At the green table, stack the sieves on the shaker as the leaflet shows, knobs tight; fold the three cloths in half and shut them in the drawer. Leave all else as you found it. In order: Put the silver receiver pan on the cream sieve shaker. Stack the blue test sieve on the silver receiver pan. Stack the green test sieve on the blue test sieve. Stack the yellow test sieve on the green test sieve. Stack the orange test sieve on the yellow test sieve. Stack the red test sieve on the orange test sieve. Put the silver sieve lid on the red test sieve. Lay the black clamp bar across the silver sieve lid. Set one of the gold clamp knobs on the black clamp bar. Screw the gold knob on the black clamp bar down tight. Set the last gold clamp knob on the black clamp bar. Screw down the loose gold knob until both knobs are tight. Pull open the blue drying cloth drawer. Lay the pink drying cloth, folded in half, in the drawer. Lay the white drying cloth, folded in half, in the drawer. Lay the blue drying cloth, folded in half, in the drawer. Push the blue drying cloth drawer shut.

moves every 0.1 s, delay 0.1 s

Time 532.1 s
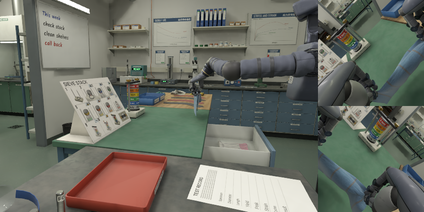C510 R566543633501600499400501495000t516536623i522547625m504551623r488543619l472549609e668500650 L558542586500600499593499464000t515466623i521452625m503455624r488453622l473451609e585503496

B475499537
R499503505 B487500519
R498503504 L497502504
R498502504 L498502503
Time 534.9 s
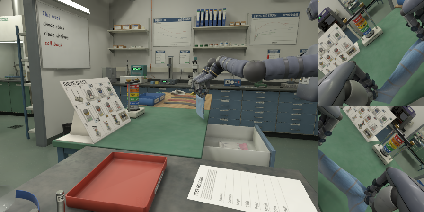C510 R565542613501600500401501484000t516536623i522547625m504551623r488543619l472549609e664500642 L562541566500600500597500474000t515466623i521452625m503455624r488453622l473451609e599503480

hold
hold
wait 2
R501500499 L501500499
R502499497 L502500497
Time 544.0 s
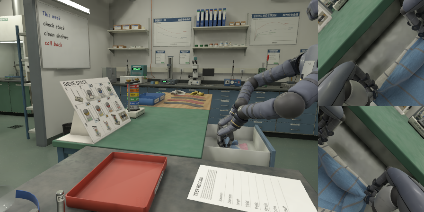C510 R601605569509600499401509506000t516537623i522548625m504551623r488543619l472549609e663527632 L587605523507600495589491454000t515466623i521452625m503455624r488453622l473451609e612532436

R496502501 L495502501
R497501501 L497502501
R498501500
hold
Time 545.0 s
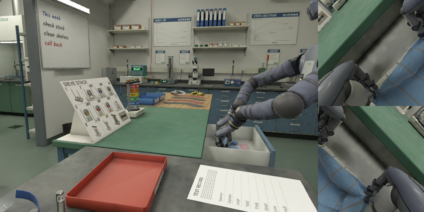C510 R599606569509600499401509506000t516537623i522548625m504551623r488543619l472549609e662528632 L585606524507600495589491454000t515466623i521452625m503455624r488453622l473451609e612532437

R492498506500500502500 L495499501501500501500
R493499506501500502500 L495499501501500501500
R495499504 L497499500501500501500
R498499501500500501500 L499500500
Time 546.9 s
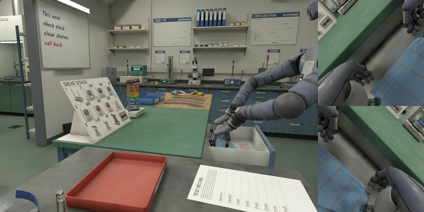C510 R594604573502600500400502506041t515519624i521574625m504574625r488575621l472576609e663527633 L581604525501600499589499454040t515481625i521425626m504426626r488426621l473424609e613533436

R499499500500500501500 L499499500500500501500
R499499500
hold
hold
hold
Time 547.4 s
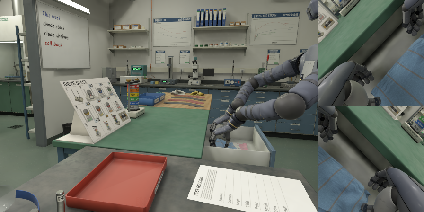C510 R593604573500600500400500506041t515519624i521574625m504574625r488575621l473577609e664528633 L581604525500600500589500454040t515481625i521426625m504426626r488425621l473423609e613533436

R500497500 L500497499
R501494500 L500494499e498495498
R501489500 L500488500e497492497
R502484500 L502483500e497491496
R505480499 L504480499e497491494
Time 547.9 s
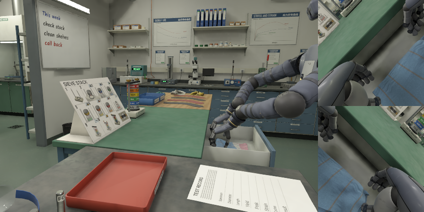C510 R594601573500600500400500506041t515519624i521574625m504574625r488575621l473577609e664526634 L581601524500600500589500454040t515481625i521426625m504426626r488425621l473423609e612531435

R507478498 L506478498e498491493
R510478497 L509479497500500500500e499491493
R512479497 L511479497
R513480497 L513480497
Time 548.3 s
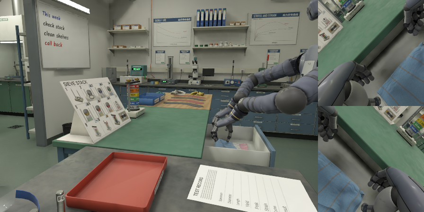C510 R597592572500600500400500506041t515519624i521574625m504574625r488575621l473577609e665522636 L584592523500600500589500454040t515481625i521426625m504426626r488425621l473423609e611527432

R513480497e503491506 L513480497
R514480496e502490506 L514480497
R514481496e503491506 L514480496
R515481496e503492505 L515481496
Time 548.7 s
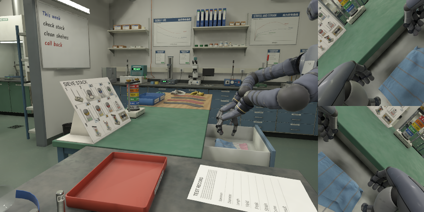C510 R603583571500600500400500506041t515519624i521574625m504574625r488575621l473577609e666518639 L589583522500600500589500454040t515481625i521426625m504426626r488425621l473423609e611524430

R516482495500500500500e503494504 L515482496
R516483496e503493504 L515483496500501500500
R515483496 L515483496
R514484496 L515484496
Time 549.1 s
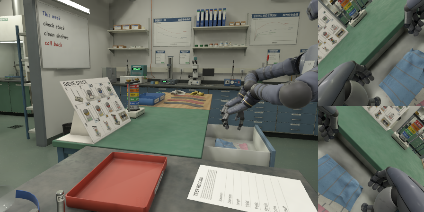C510 R610575569500600500400500506041t515519624i521574625m504574625r488575621l473577609e668515641 L596575520499600500589501454040t515481625i521426625m504426626r488425621l473423609e611521427

R512486497 L513487497
R508490498 L508491498
R505494498 L504494499
L502497499
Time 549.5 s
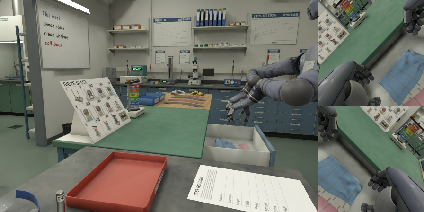C510 R615569567500600500400500506041t515519624i521574625m504574625r488575621l473577609e669513642 L602569519499600500589501454040t515481625i521426625m504426626r488425621l473423609e611520426

hold
hold
hold
B496500500
B485500500
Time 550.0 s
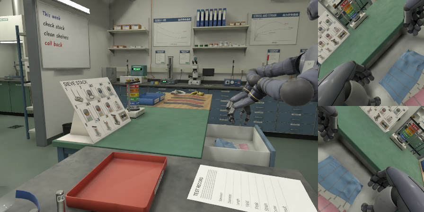C510 R615568567500600500400500506041t515519624i521574625m504574625r488575621l473577609e668513642 L602568518500600500589500454040t515481625i521426625m504426626r488425621l473423609e611519426

B470500500
B457500503
L505497499 B449499504
B447499504
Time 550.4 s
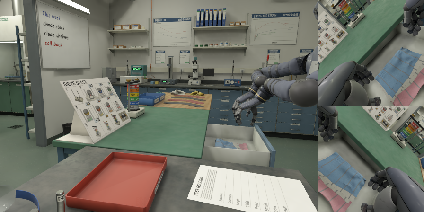C510 R627569565500600500400500507041t515519624i521574625m504574625r488575621l473577609e681513639 L613568516500600500588500453040t515481625i521426625m504426626r488425621l473423609e622519424

B452499502
B463499500
B477500500
hold
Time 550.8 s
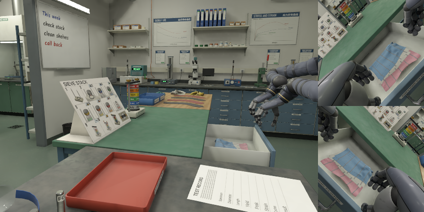C510 R648568558499600500400499506041t515519624i521574625m504574625r488575621l473577609e700513633 L634568509499600500589501454040t515481625i521426625m504426626r488425621l473423609e643519417

hold
hold
hold
hold
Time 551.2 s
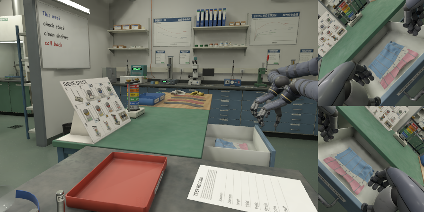C510 R648569558500600500400500506041t515519624i521574625m504574625r488575621l473577609e702513632 L635568509500600500589500454040t515481625i521426625m504426626r488425621l473423609e645519417

hold
hold
hold
hold
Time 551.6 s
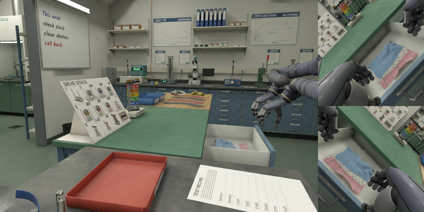C510 R649568558500600500400500506041t515519624i521574625m504574625r488575621l473577609e702513633 L636568509500600500589500453040t515481625i521426625m504426626r488425621l473423609e645519417

hold
Lt500494500i500505500m500506500r500505500l500505500
L501500500500500501500
L501501499501500502500t500494500i500505500m500506500r500505500l500505500
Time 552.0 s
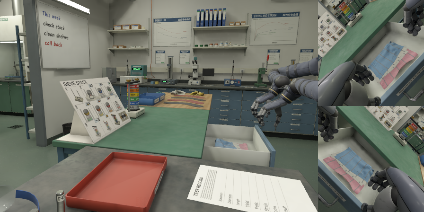C510 R649568558500600500400500506041t515519624i521574625m504574625r488575621l473577609e702513633 L636568509500600500589500453038t515479625i521427625m504427626r488426621l473424609e645519417

L502501499502500503500t500495500i500505500m500506500r500505500l500505500
L503500498502499504500t500495500i500505500m500506500r500505500l500505500
L503500498502499505500t500495500i500505500m500506500r500505500l500505500
L504501498503499506500t500495500i500506500m500506500r500505500l500505500
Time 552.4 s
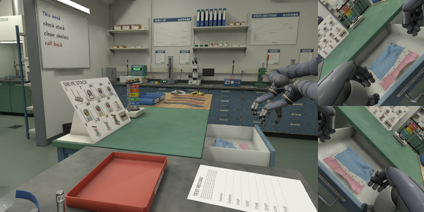C510 R649568558500600500400500506041t515519624i521574625m504574625r488575621l473577609e702513633 L636568509495600502589505454022t515472625i521434626m504435626r488433621l472432609e646521416

L505502497503499506500t500495500i500505500m500506500r500505500l500505500
L505502497503499507500t500495500i500506500m500506500r500505500l500505500
L505502497504499508500t500495500i500506500m500506500r500505500l500505500
L505502497504499508500t499494500i500506500m500506500r500505500l500505500
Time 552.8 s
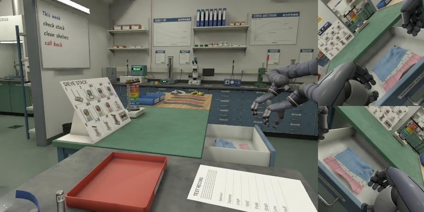C510 R649568558500600500400500506041t515519624i521574625m504574625r488575621l473577609e702513633 L638569508485599507588516456010t516466625i521440626m504443626r488439621l472438609e648523414

L506502497504499507500t499494500i500506500m500505500r500505500l500505500
L506502497504499507500t500494499i500506499m500503499r500505500l500505500
L506503496504499508500t501494498m500503499r500505500l500505500
L507505496504499508500t502484494i499509497m500505498
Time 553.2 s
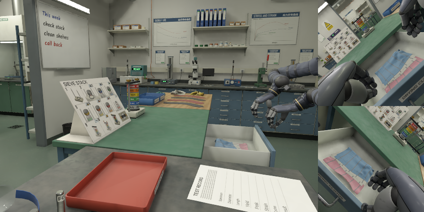C510 R649568558500600500400500506041t515519624i521574625m504574625r488575621l473577609e702513633 L640570507474596512586529459000t515459625i521447626m504449626r488445622l472444609e652527412

L509506496503499508500t502481492i499510495m500505497e507509498
L510507496503499508500t501491497i500506498m500502499
L511508496504499508500t501498500i500503499m501500500
L511509496504499508500t501499499i500503499
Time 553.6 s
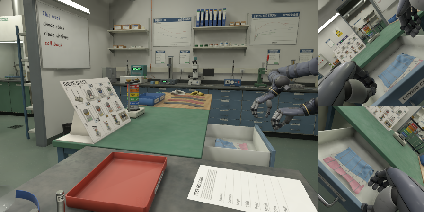C510 R649568558500600500400500506041t515519624i521574625m504574625r488575621l473577609e702513633 L643572505462591517583542462000t514456623i521448625m504451625r488449622l472447609e655532410

L511509496503499508500i500503499
L511509496503499508500m500501499
L511509496504499508500t500497499
L510511496504499508500
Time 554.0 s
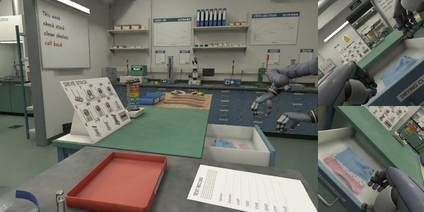C510 R649568558500600500400500506041t515519624i521574625m504574625r488575621l473577609e702513633 L648575503451584522577554466000t515458624i521448626m505450625r488449622l472447609e661538409

L508514497503499508500
L505518498503499508500e506511505
L504522499503499507500e505511506
L502524499503499507500e507513507
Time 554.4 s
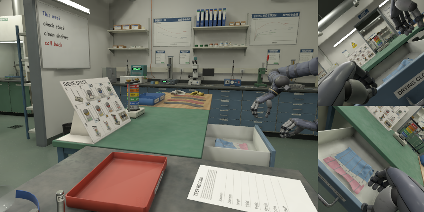C510 R649568558500600500400500506041t515519624i521574625m504574625r488575621l473577609e702513633 L651581502440576525570565470000t515458624i521448626m504450625r488449622l472447609e665543410

L501525500503499508500t501496499e507514509
L501526500503499508500e507514511
L501526500503499508500
L500526500503499508500
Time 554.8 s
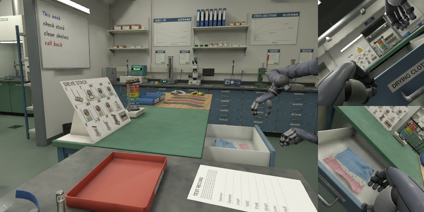C510 R649568558500600500400500506041t515519624i521574625m504574625r488575621l473577609e702513633 L651592502431567528562574475000t515458624i521448626m504450625r488449622l472447609e668549414

L498525501503499507500
L494522501503499506500
L492519502502499504500t500497499
L491516502501499503500
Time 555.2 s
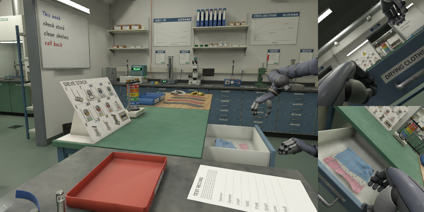C510 R649568558500600500400500506041t515519624i521574625m504574625r488575621l473577609e702513633 L650603502424558530554582479000t515458624i521448626m504450625r488449622l472447609e672555419

L492514502501499503500e499505511
L493511502
L494508502500499501500
L496505501
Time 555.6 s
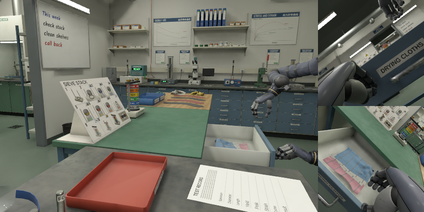C510 R649568558500600500400500506041t515519624i521574625m504574625r488575621l473577609e702513633 L646609503421554530550584481000t515458624i521448626m504450625r488449622l472447609e672558424

L499503501500500501500
hold
L500500500
hold
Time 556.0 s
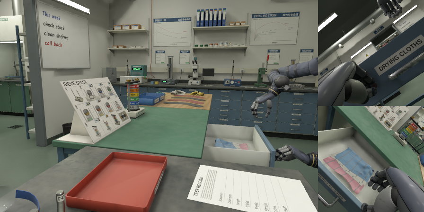C510 R649568558500600500400500506041t515519624i521574625m504574625r488575621l473577609e702513633 L645611504420553529549585482000t515458624i521448626m504450625r488449622l472447609e672559425

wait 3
L500500499
hold
L500500500
hold
hold
L499500500
L498500500
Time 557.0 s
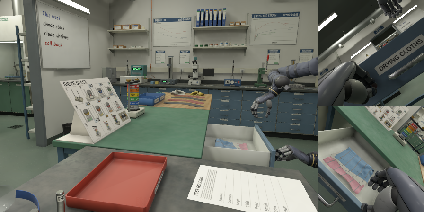C510 R649568558500600500400500506041t515519624i521574625m504574625r488575621l473577609e702513633 L645611504420553529549585482000t515458624i521448626m504450625r488449622l472447609e672558425

L496500501
L495500502
L493500502
L491500502
